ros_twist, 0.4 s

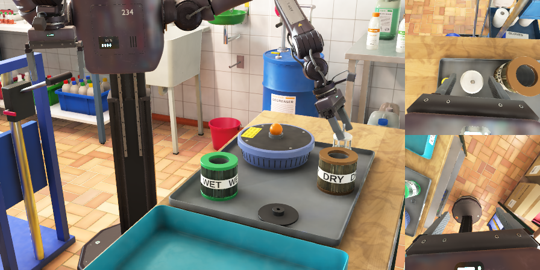R 459 -134 351, 0 0 -100, 0 -100 0, 110. L 399 673 122, 29 40 -87, 81 -59 0, 76. Base. Camera 1674 133 660, -92 8 -38, 9 100 -2

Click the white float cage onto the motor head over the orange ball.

right_twist: {linear: {x: 0.000, y: 0.000, z: 0.000}, angular: {x: 0.00, y: 0.00, z: 0.00}}
right_gripper: {position: 0.110}
left_twist: {linear: {x: -0.002, y: -0.001, z: -0.059}, angular: {x: 0.00, y: 0.00, z: 0.00}}
left_gripper: {position: 0.076}
cmd_vel: {linear: {x: 0.000, y: 0.000}, angular: {z: 0.000}}
